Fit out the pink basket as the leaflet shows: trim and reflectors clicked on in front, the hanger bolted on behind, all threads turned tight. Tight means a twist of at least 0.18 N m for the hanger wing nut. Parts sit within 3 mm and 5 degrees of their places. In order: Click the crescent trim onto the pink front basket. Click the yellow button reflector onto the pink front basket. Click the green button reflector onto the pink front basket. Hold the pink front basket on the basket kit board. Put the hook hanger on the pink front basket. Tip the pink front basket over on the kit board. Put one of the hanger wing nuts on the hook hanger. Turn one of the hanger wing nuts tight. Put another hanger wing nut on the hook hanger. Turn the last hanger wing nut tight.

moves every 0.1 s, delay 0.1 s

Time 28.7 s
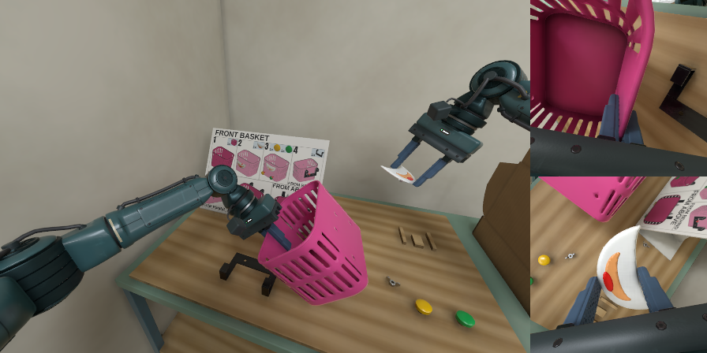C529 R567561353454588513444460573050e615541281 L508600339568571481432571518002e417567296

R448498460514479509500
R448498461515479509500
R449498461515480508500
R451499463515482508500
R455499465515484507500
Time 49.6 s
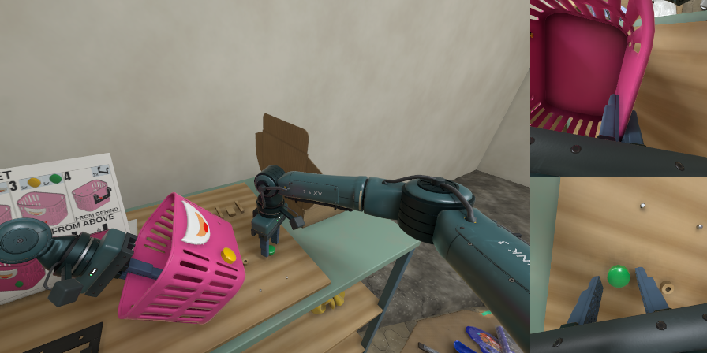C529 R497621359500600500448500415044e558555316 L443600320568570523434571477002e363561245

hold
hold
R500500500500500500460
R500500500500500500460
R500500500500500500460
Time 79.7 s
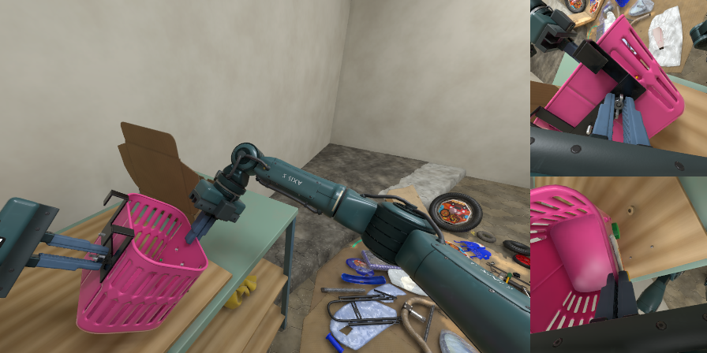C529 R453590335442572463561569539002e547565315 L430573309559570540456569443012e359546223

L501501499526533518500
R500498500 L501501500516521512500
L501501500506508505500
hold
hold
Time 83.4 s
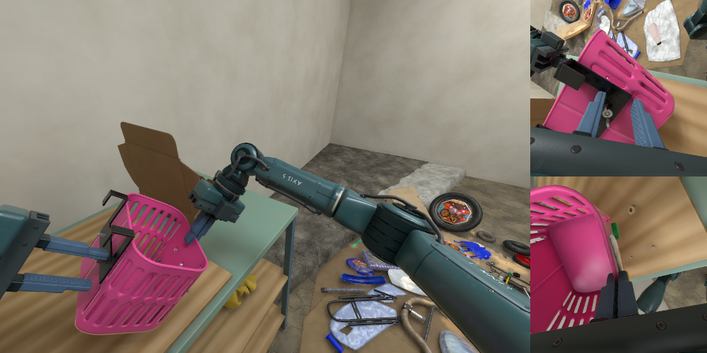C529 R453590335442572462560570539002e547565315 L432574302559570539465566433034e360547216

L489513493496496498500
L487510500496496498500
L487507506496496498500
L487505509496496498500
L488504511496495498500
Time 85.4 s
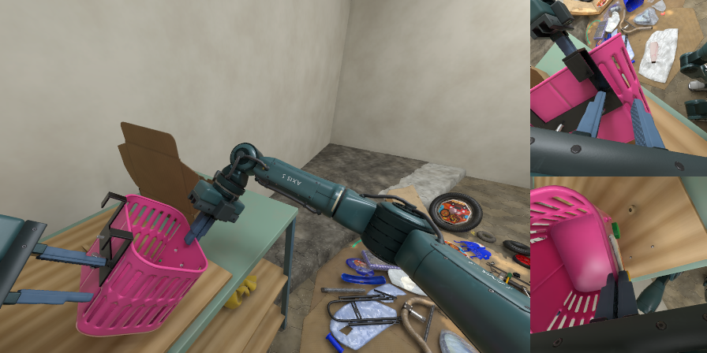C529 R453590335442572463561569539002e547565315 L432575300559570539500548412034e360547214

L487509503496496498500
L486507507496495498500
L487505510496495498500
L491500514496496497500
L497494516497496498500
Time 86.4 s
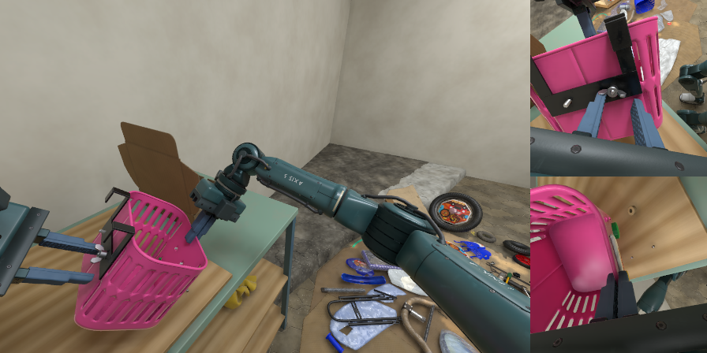C529 R454590335440570462559571538002e547565315 L429573308559571539519534408034e359546222

L516490495497496497500
L514494490497496498500
L511499485497496498500
L506504483496496497500
L500509484496496497500
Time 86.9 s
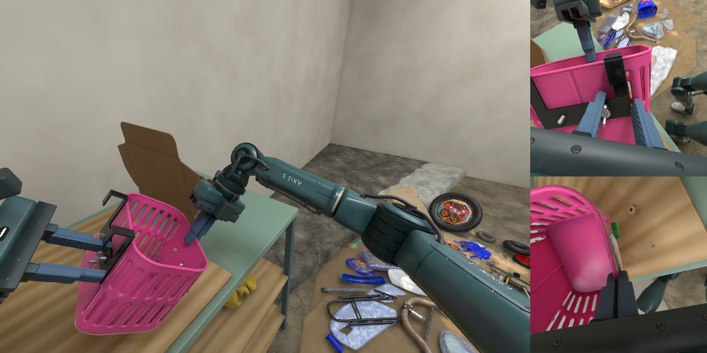C529 R453590335442572462559570540002e547565315 L435571304559570539527529408034e359546221

L494511488496496498500
L490512493496496498500
L489511497496496498500
L487511499496496497500
L487508504496495497500
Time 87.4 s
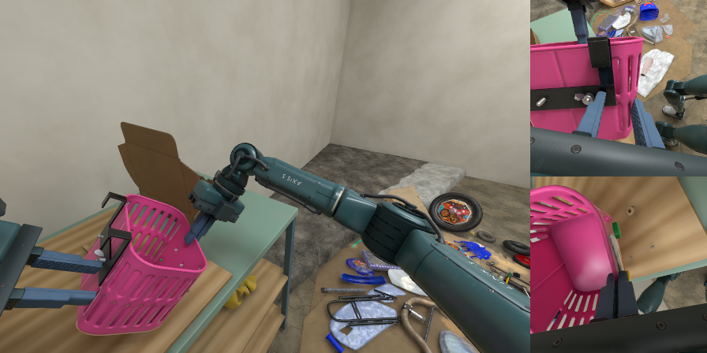C529 R453590335442572463561569539002e547565315 L432576299559570539535521409034e360547214

L487505510496495498500
L491499516496496498500
L495495518496496498500
L502490516497495498500
L507488511497495498500
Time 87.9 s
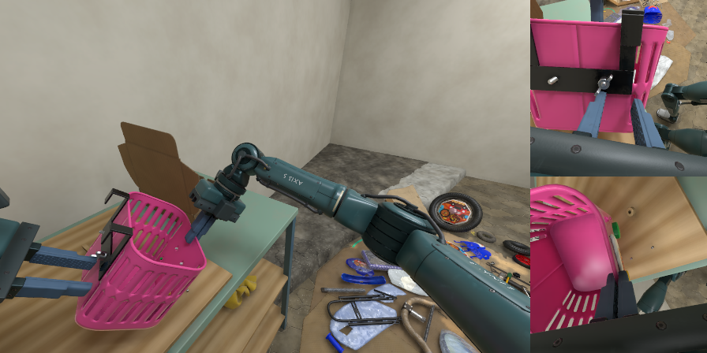C529 R453590336441572463561570537002e547565315 L427577306560571538542513410034e360547219

L511487507497495498500
L512488504497496498500
L509492502
L504497500499499499500
hold
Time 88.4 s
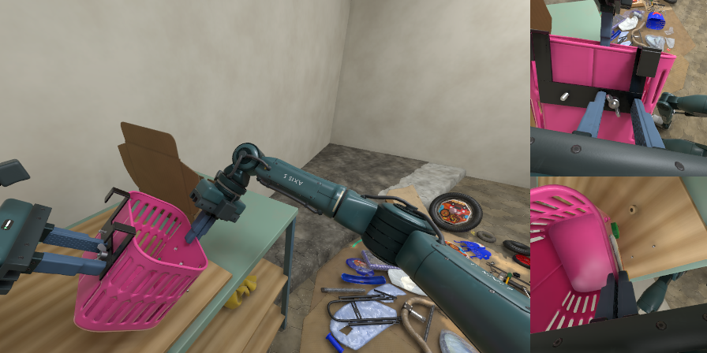C529 R453590335441571462560570538002e547565315 L432571308559571539548507413034e359546224

hold
L496504501
L493507502500500500466
L494505502
L498502501
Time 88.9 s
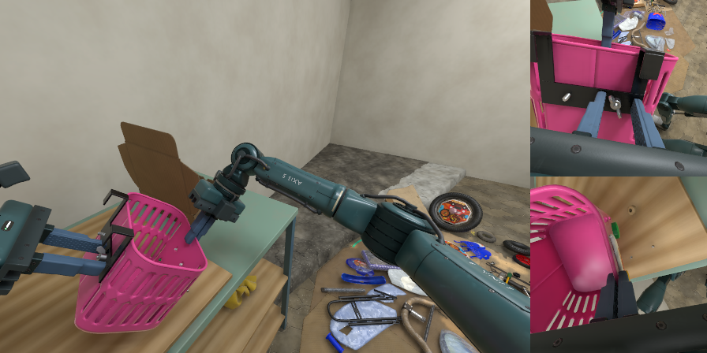C529 R453590335441572462560570538002e547565315 L430573309559571539549506413026e359546223

hold
hold
hold
L500500500502502501500
L500500500511513507500
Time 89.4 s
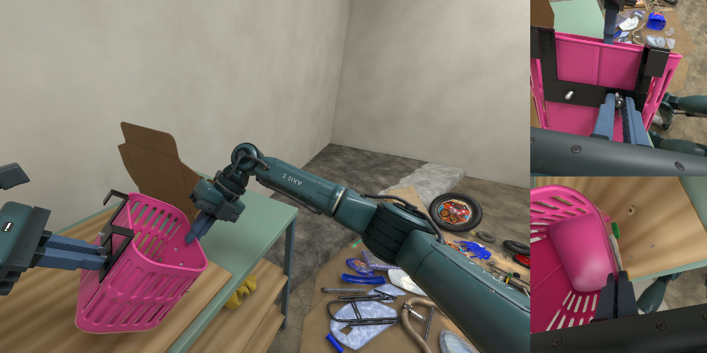C529 R453590335441572462560570538002e547565315 L430573309559570539548508413011e359546223

L500500500520524513500
L500500500525530516500
L500500499525531517500
L501500499525531517500
L501500499525531517500
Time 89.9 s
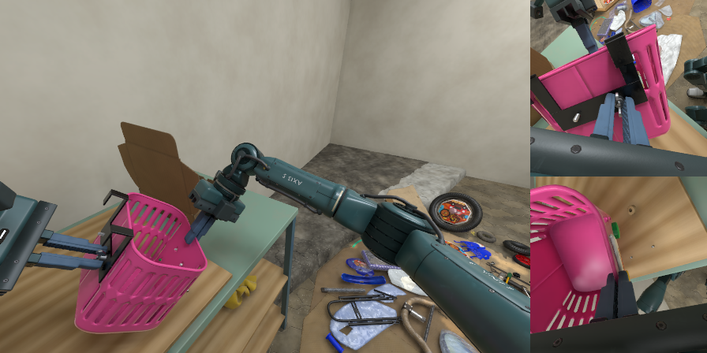C529 R453590335441572462560570539002e547565315 L430573309559570539489555417011e359547223

L501500499525531517500
L500500499524529516500
L500500499516520510500
L500500499506509504500
hold
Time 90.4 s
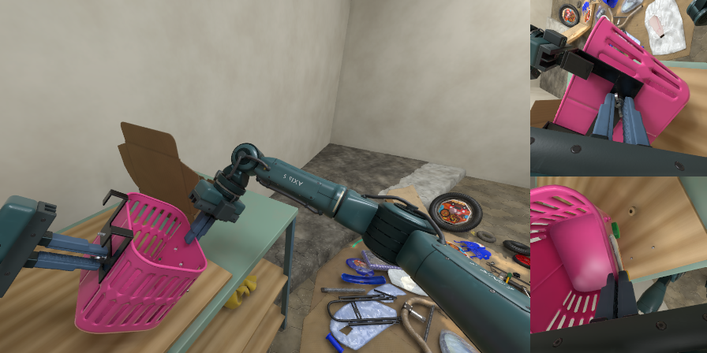C529 R453590335441572463560570539002e548565315 L429573309559570540456570444011e359547223

hold
L501500499500502501516
hold
hold
hold
hold
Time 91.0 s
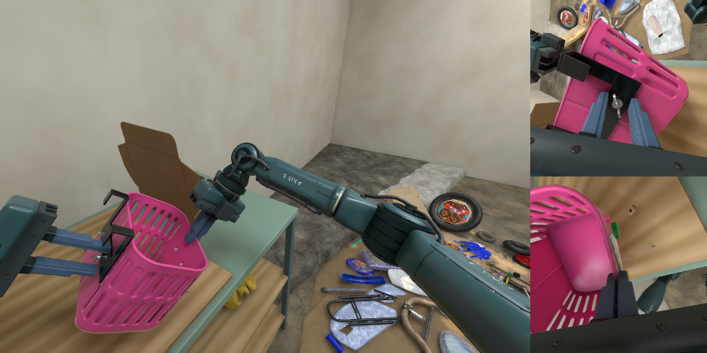C529 R453590335441572462560570538002e547565315 L430573309559571539454569444027e359547224

hold
L492490495
L483482490499498500515
L474484488492491499500
L469493489483482497500
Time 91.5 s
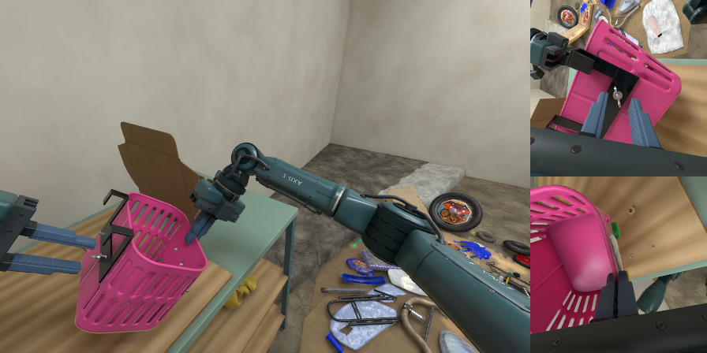C529 R453590335441572462560570538002e547565315 L422568305557573538460565436042e360546219

L467506494475472497500
L468517498470464497500
L468523501470460498500
L469524501472458498500
L469524500474456499500
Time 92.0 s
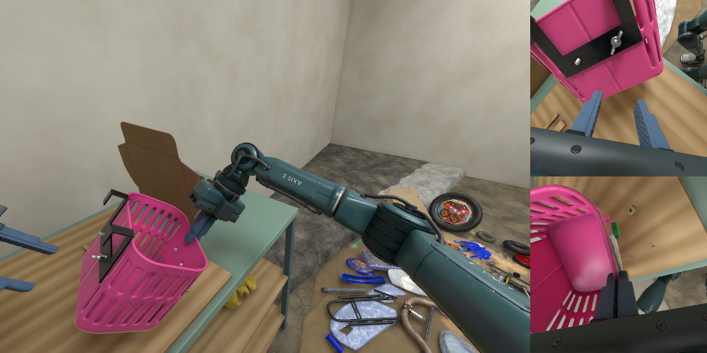C529 R453590335441572462560570538002e547565315 L406576305540586530513528405042e360546219

L469522500476455501500
L468522500478454502500
L468522500480453503500
L468522500483452504500
L469521500486451505500
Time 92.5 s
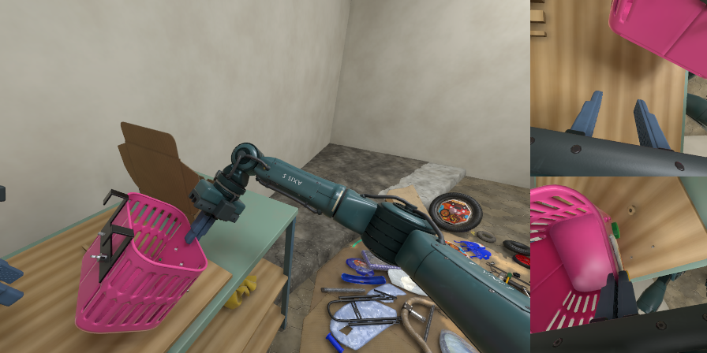C529 R453590335441572462560570538002e547565315 L388589305514598517586497450042e359547223

Re501501500 L468521500488451507500e500499509
L468521500490451508500
L468520501493450509500
L469521499495450510500
L468521499498450512500
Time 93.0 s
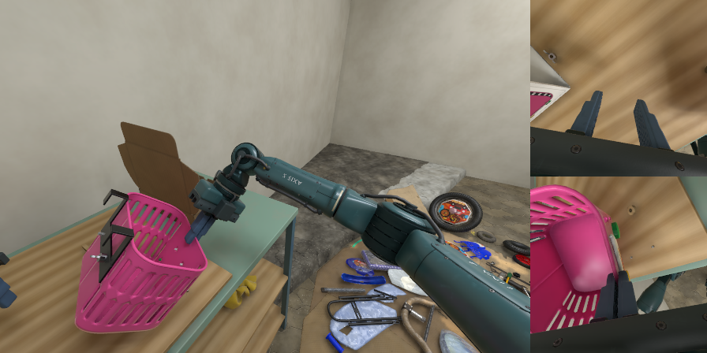C529 R453590335441572462560570538002e547565315 L373599305491599505596507528042e360548229

L468520500500451513500
L468519500503451515500
L468519500505451516500
L469519500507453517500e501501514
L469519500509454518500e503502515
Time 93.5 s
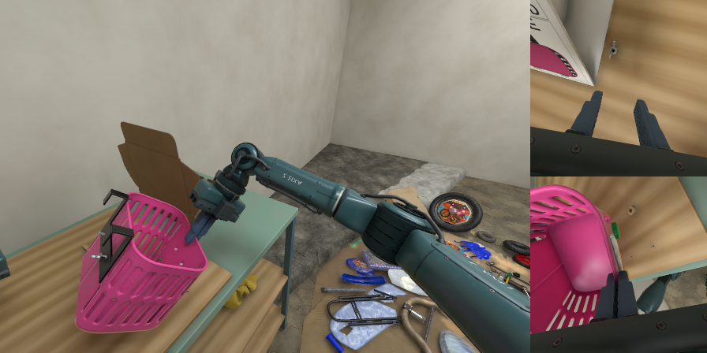C529 R453590335441572462560570538002e547565315 L355610305464593490528520594042e360550236

L470517500512457519500
L472517499512460519500
L478513500511469516500
L485509501509478511500
L492504500505488506500
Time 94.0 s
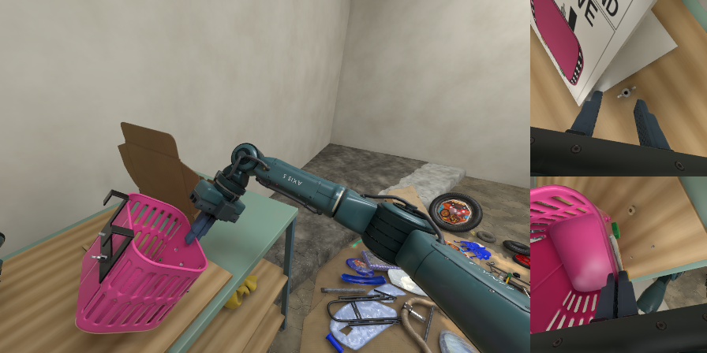C529 R453590335441572462560570538002e547565315 L343618305449584481468502595042e362553242

L497501500502496502500
hold
hold
L500502501500507500493
L499505503501514499500
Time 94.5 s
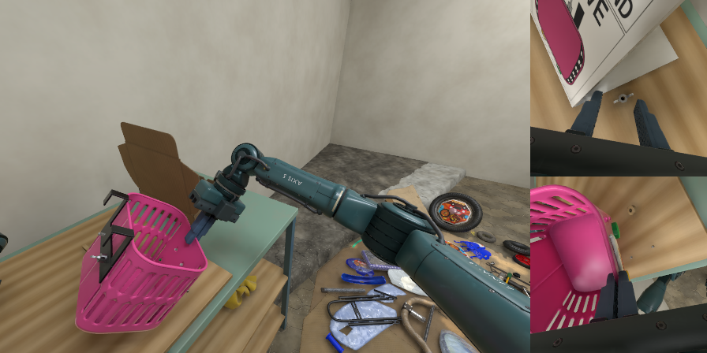C529 R453590335441572462560570538002e547565315 L343618306448584483470501595038e362554242

L498507503501516498500
L498508503500514499500
L496509501500509500500
L495509500
L494509499
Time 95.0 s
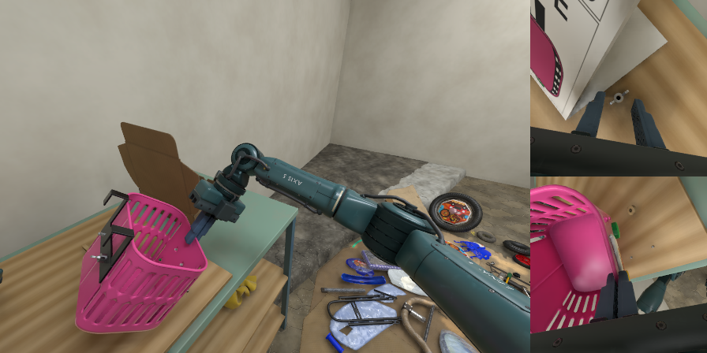C529 R453590335441572462560570538002e547565315 L341622307447584494490500599035e361554238

L495508500
L497506500
hold
hold
L500501500500501499464
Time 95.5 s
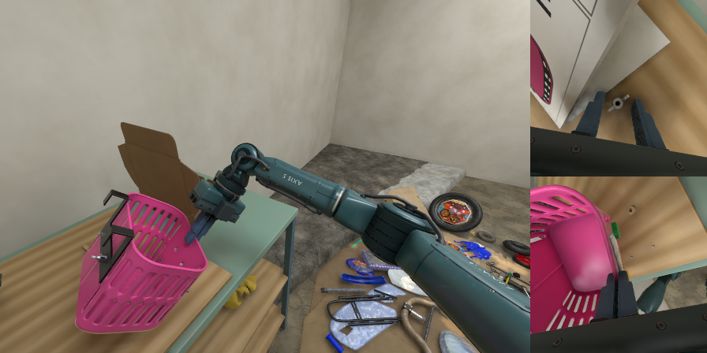C529 R453590335441572462560570538002e547565315 L339625307447584494490500599035e361555239

hold
L500501499
hold
hold
hold
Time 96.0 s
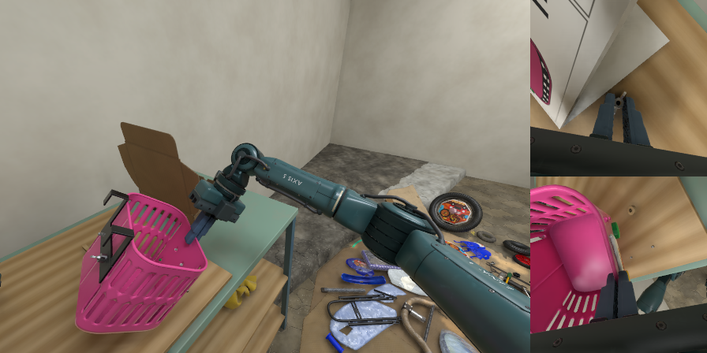C529 R453590335441572462560570538002e547565315 L339625307447585495490500600011e361554238

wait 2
R510499501499503501500 L501488500
R522499502499505501500 L504476501500501499500
R535498504499507501500 L519467506502508494500
R542498505499509501500 L536468510504517489500
R544498505499510501500 L549472513505523486500
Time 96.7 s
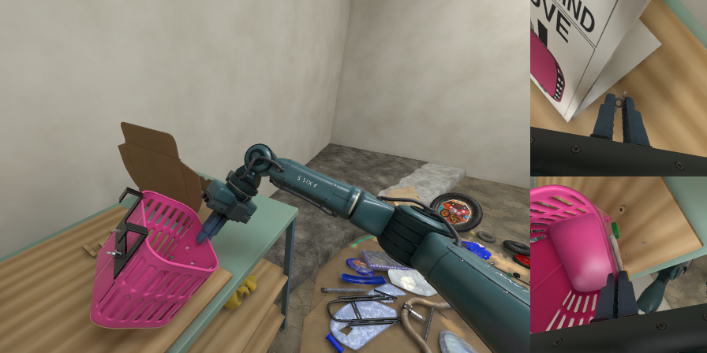C529 R466590337438572469564570532002e562567313 L347613309454589503502498600011e360552233

R542498504499509501500 L556474515507526485500
R534498503499507501500 L559474517509528486500
R525500502499505501500 L559473517510529486500
R513499502499503501500 L559472516511529487500
L559472516513529489500
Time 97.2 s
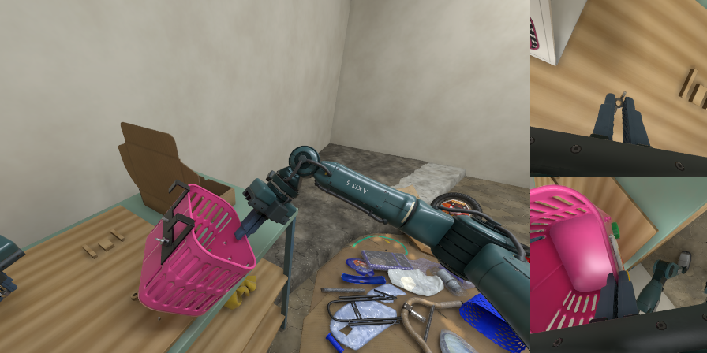C529 R482590339434572476568570524002e577568309 L377599317486593533547477585011e359549227

R500499500 L560471516515528490500
L559471515516527491500
L560470515518527492500
Re502501499 L559470515520526493500e500496503
L559469515521525494500
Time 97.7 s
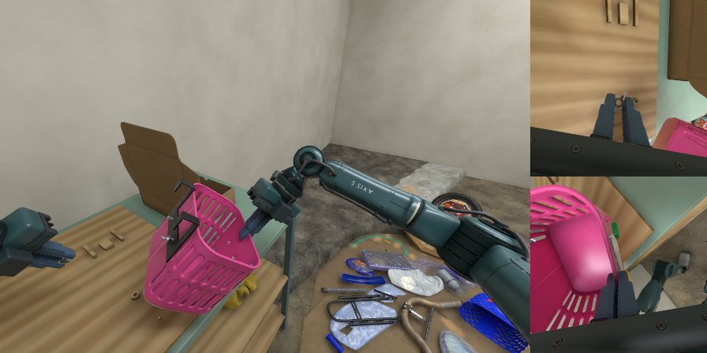C529 R482590339435572476568570523002e577568309 L408584324521579558574449543011e360548227

L559468515523524495500
L556471513522522496500
L551472511522520496500
L542476509519515497500
L530483506514510498500
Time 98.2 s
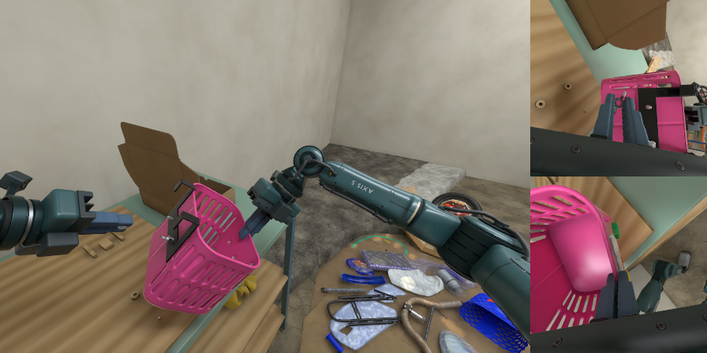C529 R482590339435572476568570523002e577568309 L436568330550551570577437491011e360548234

L515491503507505499500
L505497501
hold
hold
L504503501501501499500
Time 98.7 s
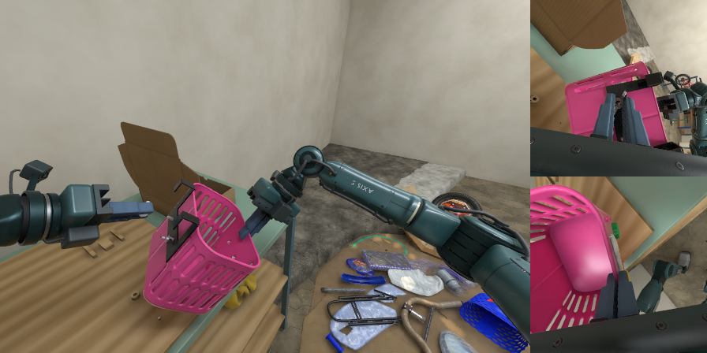C529 R482590339435572476568570523002e577568309 L440566331554546571576437483011e360549236

L509506502503502498500
L511507502504502498500
L511506501503501498500
hold
hold
